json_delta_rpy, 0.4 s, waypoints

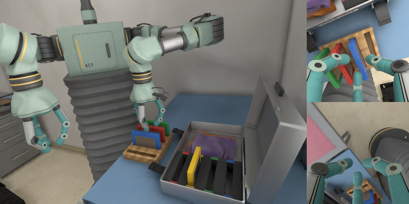R 492 -154 977, -1 0 -100, -96 28 1, 22, tips 0 -19 146, 16 10 147, -17 9 147. L 417 124 924, 1 0 -100, 85 -53 1, 35, tips 0 25 147, 22 -13 147, -22 -13 146. Base. Camera 943 16 1204, -91 23 -35, 29 95 -11

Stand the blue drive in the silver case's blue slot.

{"right": {"thumb": {"thumb_x": 0.0, "thumb_y": -0.6, "thumb_z": 0.1}, "index": {"index_x": 0.4, "index_y": 0.2, "index_z": 0.3}, "middle": {"middle_x": -0.5, "middle_y": 0.7, "middle_z": 0.1}}, "left": {"position": {"x": -23.3, "y": -9.9, "z": -3.1}, "rotation": {"roll": 0.1, "pitch": 0.3, "yaw": -9.9}, "grip": 0.25, "thumb": {"thumb_x": 0.0, "thumb_y": 0.6, "thumb_z": -0.8}, "index": {"index_x": 0.1, "index_y": -0.1, "index_z": -0.1}, "middle": {"middle_x": -0.1, "middle_y": 0.0, "middle_z": 0.0}}}
